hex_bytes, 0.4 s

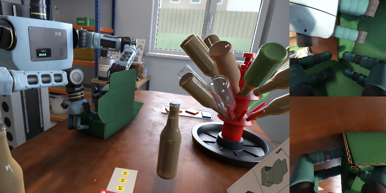R -215 373 692, 22 97 -9, 44 -2 90, 10, tips 19 1 105, 19 27 113, -19 27 112, -19 2 104. L -146 297 697, -18 68 -71, 29 73 62, 18, tips 19 16 109, 19 -18 109, -19 -17 109, -19 17 109. Base. Camera 1136, 2 29 96, 100 -7 0

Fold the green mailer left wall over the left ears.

7FB8167C28008008004D98006268EA80093A8BC8009188E28006338F2886AD842F6488CD86BB2E7FF829803800800800800800800800800800800800800
